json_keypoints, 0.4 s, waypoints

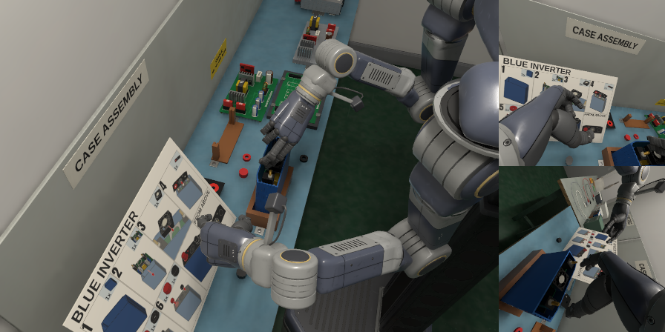R 371 0 221, 51 0 -86, 0 100 0, 86, tips 15 -4 125, 23 97 126, 6 97 125, -10 41 66, -21 39 60. L 405 233 252, 20 -74 -65, -96 -27 0, 32, tips 15 -14 124, 15 -79 126, 6 -44 74, -10 -40 66, -22 -39 60. Base. Camera 253 622 950, 16 -59 -79, -96 -29 2
{"right": {"points": [309.6, -0.5, 324.4, 370.5, -53.3, 220.9, 371.0, 52.6, 221.4], "thumb": [14.6, -4.2, 124.7], "index": [23.5, 96.5, 125.9], "middle": [6.1, 96.7, 125.4], "ring": [-10.1, 40.5, 65.9], "little": [-21.1, 39.3, 59.8]}, "left": {"points": [381.1, 321.8, 329.9, 380.0, 226.5, 252.5, 430.2, 240.3, 252.3], "thumb": [15.1, -14.1, 124.4], "index": [15.0, -78.9, 125.7], "middle": [6.4, -43.6, 74.1], "ring": [-10.0, -40.0, 66.1], "little": [-21.5, -38.9, 59.6]}, "base": [0.0, 0.0, 0.000]}

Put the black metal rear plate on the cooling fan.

{"right": {"points": [456.3, -16.2, 280.0, 485.6, -58.2, 163.4, 486.0, 27.3, 164.0], "thumb": [14.8, 7.1, 124.6], "index": [23.5, 87.9, 125.7], "middle": [6.1, 86.8, 125.4], "ring": [-10.1, 40.6, 66.0], "little": [-21.6, 39.0, 59.8]}, "left": {"points": [382.2, 322.5, 329.4, 381.3, 227.2, 252.0, 431.0, 240.9, 251.8], "thumb": [15.3, -13.9, 124.4], "middle": [6.2, -42.8, 73.4], "ring": [-10.3, -40.3, 66.1], "little": [-21.5, -39.1, 59.3]}, "base": [0.1, -0.1, 0.000]}
